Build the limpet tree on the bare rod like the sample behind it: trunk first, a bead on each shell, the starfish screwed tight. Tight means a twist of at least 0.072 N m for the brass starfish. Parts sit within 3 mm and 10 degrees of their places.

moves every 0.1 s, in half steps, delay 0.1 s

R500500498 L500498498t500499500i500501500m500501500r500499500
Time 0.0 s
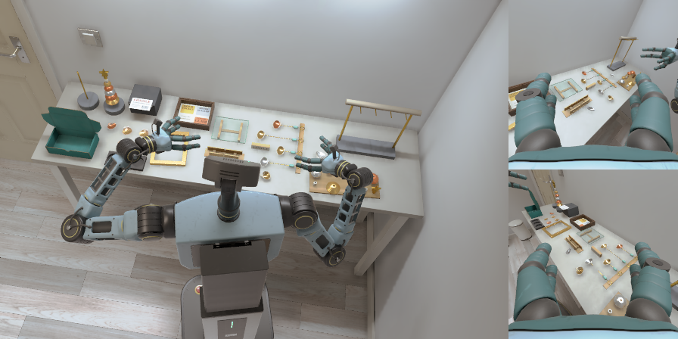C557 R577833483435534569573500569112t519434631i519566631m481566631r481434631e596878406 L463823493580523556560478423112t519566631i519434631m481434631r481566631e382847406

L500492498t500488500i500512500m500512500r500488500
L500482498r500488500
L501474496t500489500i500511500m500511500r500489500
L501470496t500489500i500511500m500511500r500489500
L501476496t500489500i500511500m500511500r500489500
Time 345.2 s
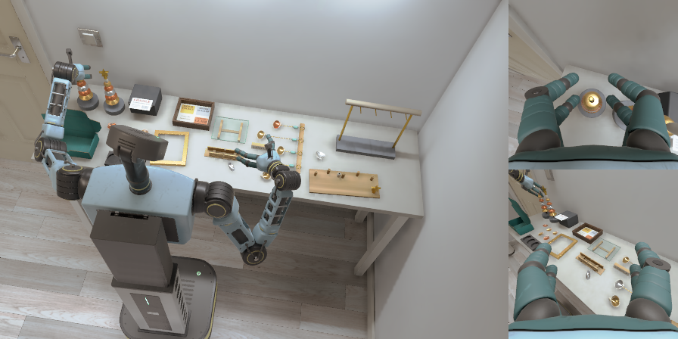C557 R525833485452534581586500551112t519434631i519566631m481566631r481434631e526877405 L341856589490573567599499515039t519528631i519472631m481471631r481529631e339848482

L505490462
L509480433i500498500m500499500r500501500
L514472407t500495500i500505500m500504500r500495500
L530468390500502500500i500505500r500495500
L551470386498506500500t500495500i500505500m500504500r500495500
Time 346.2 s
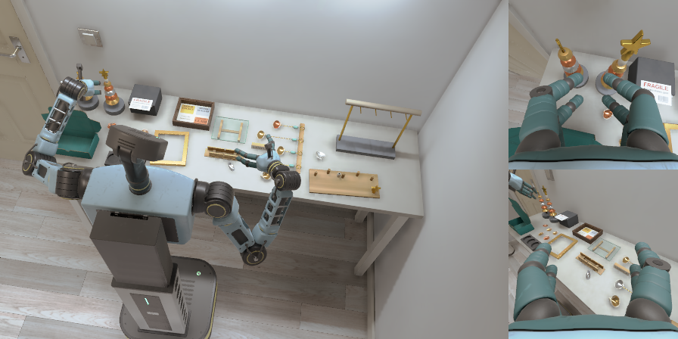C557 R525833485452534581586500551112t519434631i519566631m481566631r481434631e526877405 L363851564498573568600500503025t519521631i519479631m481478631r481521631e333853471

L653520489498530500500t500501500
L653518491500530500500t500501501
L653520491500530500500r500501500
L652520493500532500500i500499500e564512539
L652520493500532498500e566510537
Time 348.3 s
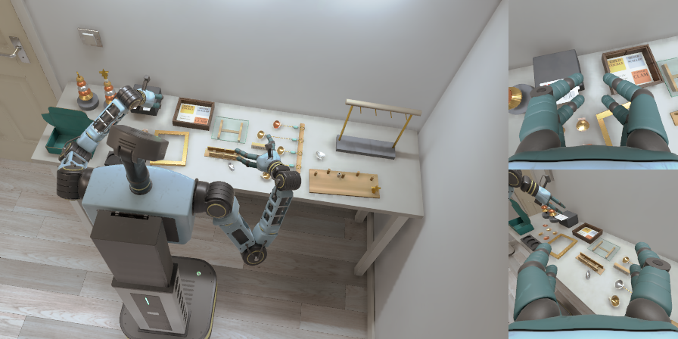C557 R525833485452534581586500551112t519434631i519566631m481566631r481434631e526877405 L422860562525573563593500464026t519521631i519479631m481479631r481521631e358859485

B501498497
B502494490
B504489479
B506483467
L504498499 B508477456
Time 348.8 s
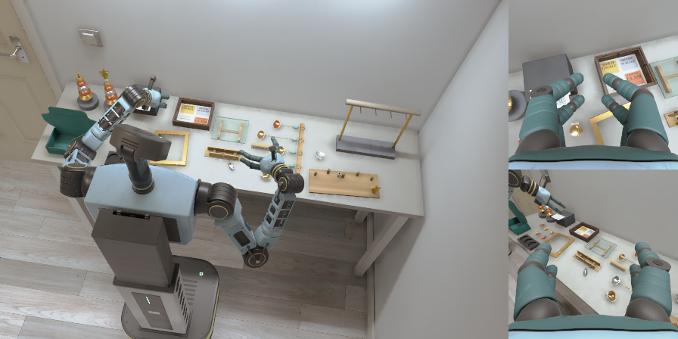C557 R533833481457534584589500546112t519434631i519566631m481566631r481434631e530877401 L434860563529573562591499459026t519521631i519479631m481479631r481521631e367859490

B510472447
B512467439
B512463432
B513461426
B513459422
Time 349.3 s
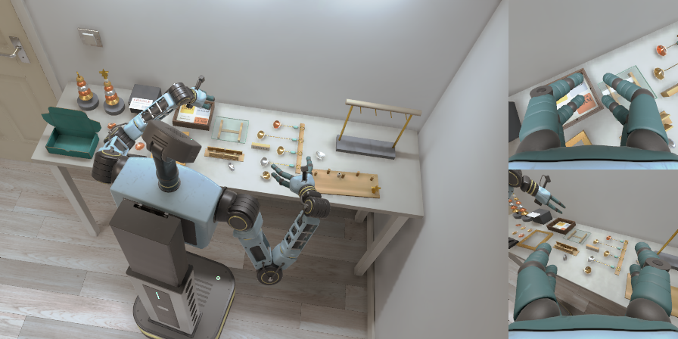C557 R566833460477534591597500524112t519434631i519566631m481566631r481434631e544877383 L489860563542574553579499439026t519521631i519479631m481479631r481521631e406859507

B514457420
B514457420
B513458422
B513460425
B512462429
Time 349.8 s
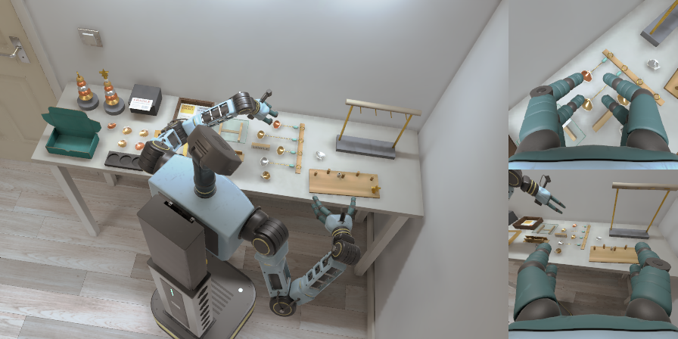C557 R596833427502534594600500498112t519434631i519566631m481566631r481434631e553877361 L548860546554574541560500420026t519521631i519479631m481479631r481521631e448859515

B511466435
B510470443
B509475452
L493500503500500500500 B507480462
B505486473
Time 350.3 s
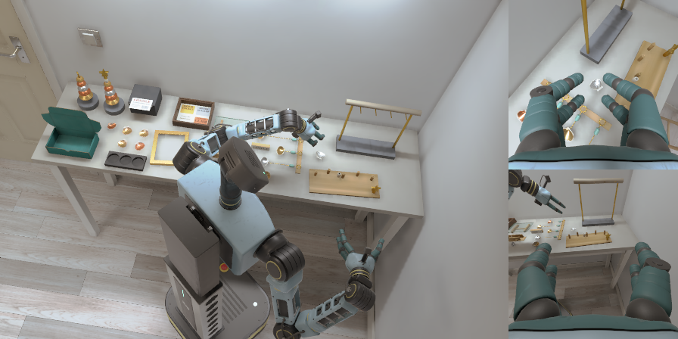C557 R612833394522534592597500476112t519434631i519566631m481566631r481434631e556877339 L592860522562574528542500409026t519521631i519479631m481479631r481521631e489859512

L494498501 B503492485
hold
hold
hold
hold
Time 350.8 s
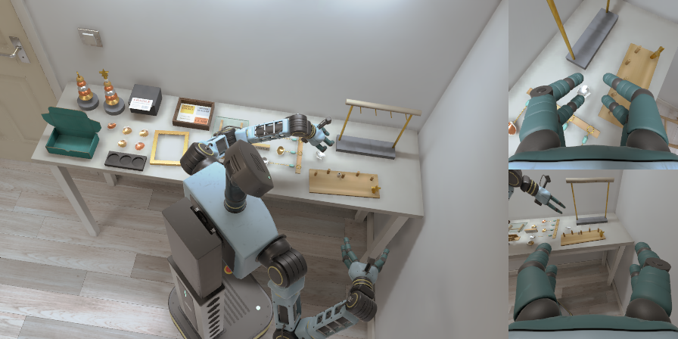C557 R614833389526534591596500473112t519434631i519566631m481566631r481434631e557877333 L598860517563574526538500408026t519521631i519479631m481479631r481521631e499859510

hold
hold
hold
hold
L507508493500502500500
L520522483500506500500
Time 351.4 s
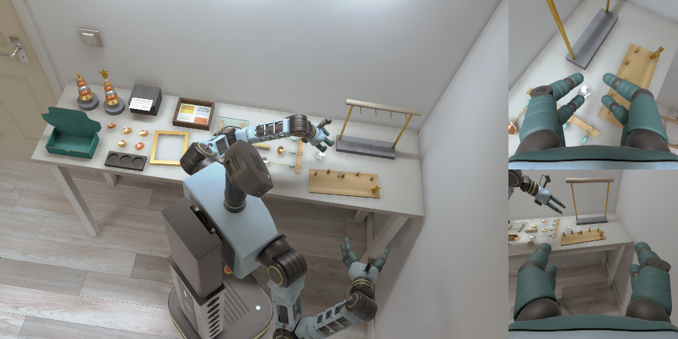C557 R614833389526534591596500473112t519434631i519566631m481566631r481434631e557877333 L598860516563574526538500408026t519521631i519479631m481479631r481521631e499859510

L541544469500512500500
L558562456500518500500
L570576446500522498500
L575584441500522498500
L570582445500518498500
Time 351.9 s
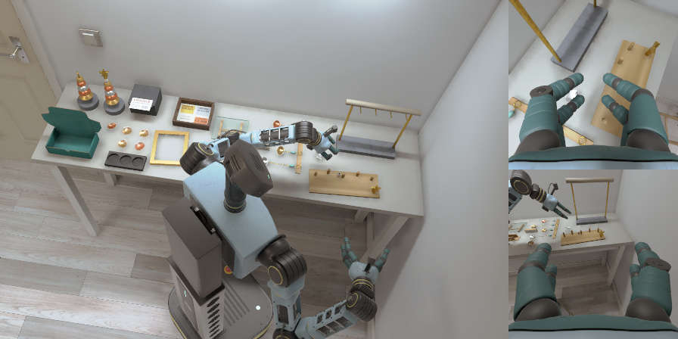C557 R614833389526534591596500473112t519434631i519566631m481566631r481434631e557877333 L608870510564574520529500404026t519521631i519479631m481479631r481521631e504862505

L563574451500512498500
L549560459500508498500
L537548467
L523530478
hold
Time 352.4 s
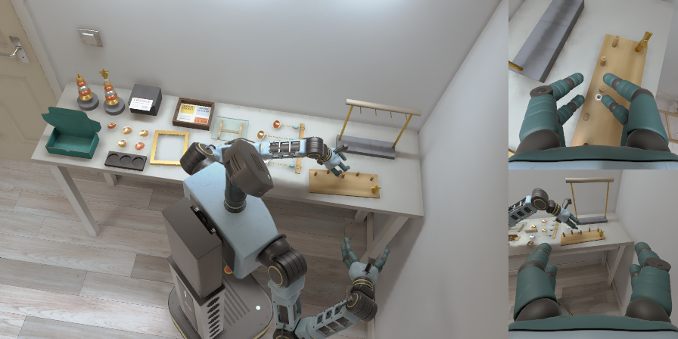C557 R614833389526534591596500473112t519434631i519566631m481566631r481434631e557877333 L619883501566574515522500403026t519521631i519479631m481479631r481521631e510863498

hold
hold
hold
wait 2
L498510500
L498522498500502502500e500500502
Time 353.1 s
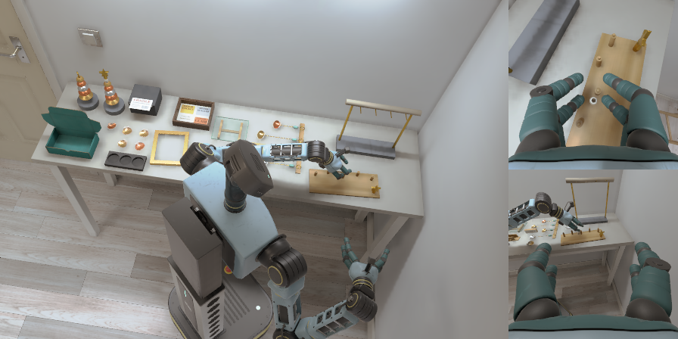C557 R614833389526534591596500473112t519434631i519566631m481566631r481434631e557877333 L621884500566573515522500402026t519521631i519479631m481479631r481521631e510864498

L498530498
L498530500
L498530500
L498526500
L498518500
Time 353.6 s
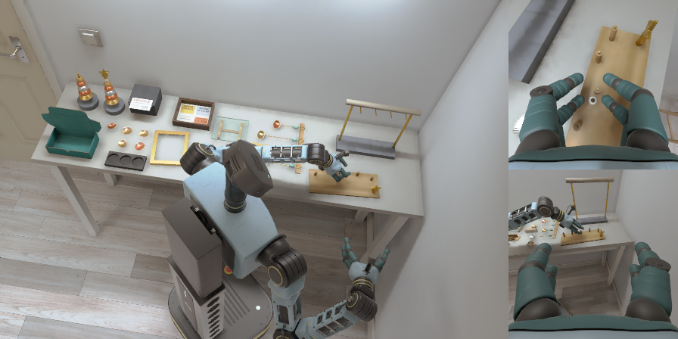C557 R614833389526534591596500473112t519434631i519566631m481566631r481434631e557877333 L621890500566574514521500402026t519521631i519479631m481479631r481521631e510865497

hold
hold
Lt500494499i500505500m500504500r500496500
hold
Lt500494500i500505500m500504500r500496500
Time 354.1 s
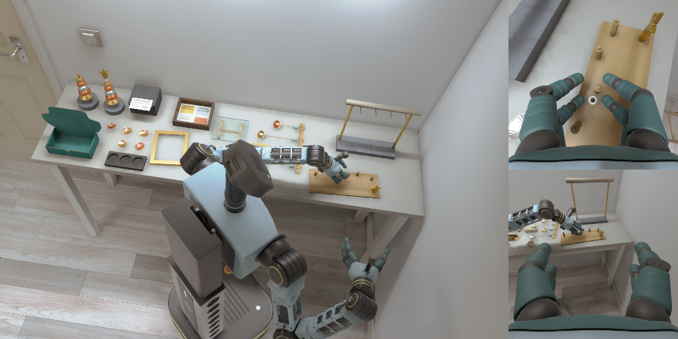C557 R614833389526534591596500473112t519434631i519566631m481566631r481434631e557877333 L621892500566574514521500402024t519520631i519480631m481479631r481520631e509865497

Li500504500m500504500r500496500
Lt500499500m500502500r500498500
Lt500495498i500508497m500508498r500492498
Lt500500499i500501500m500502500r500499500
Lt500501501
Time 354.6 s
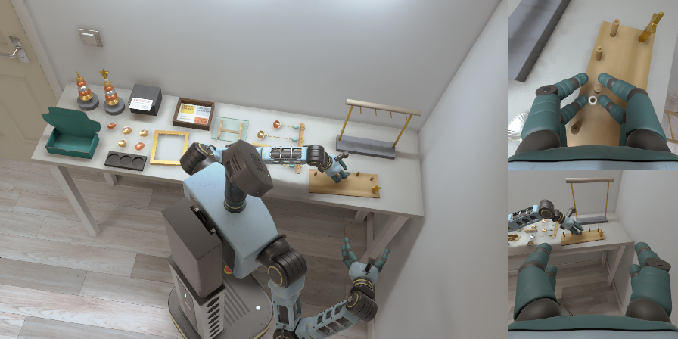C557 R614833389526534591596500473112t519434631i519566631m481566631r481434631e557877333 L621892500566574514521500402011t519513631i519486631m481485630r481515631e509865497

Lm500500501
Lt500501501
hold
hold
L498488502t500498500i500501500m500502500r500497500
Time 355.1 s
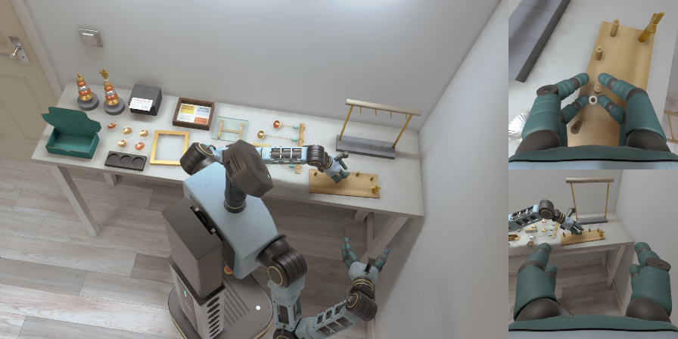C557 R614833389526534591596500473112t519434631i519566631m481566631r481434631e557877333 L621892500566574514521500402012t519514631i519486631m481485631r481515631e509865497

L496472501t500496499i500505499m500506498r500496499
L488448508500498500500t500493497i500510496m500511495r500490496
L474426517500494500500t500499500i500500501m500502500r500498500
L450414537500490500500t500502501
L426410557500486500500i500496502r500498500e461486545
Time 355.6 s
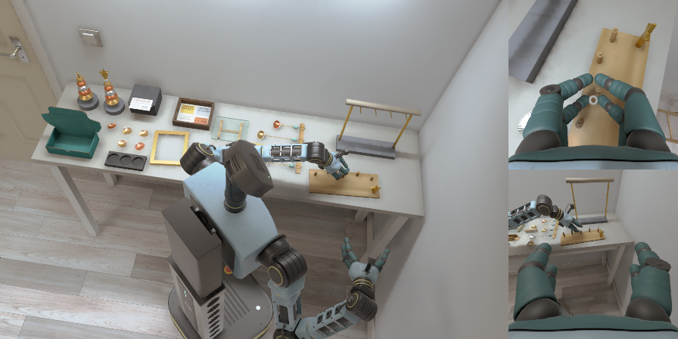C557 R614833389526534591596500473112t519434631i519566631m481566631r481434631e557877333 L620886500566574515522500403000t519509630i519492629m481487631r481514631e509864499

L409410570500482500500r500497500e447486551
L401412576500480500500i500499500m500503499r500496500e443482552
L399412580500480500500
L397412580500480500500m500504499r500496499
L397412580500480500500
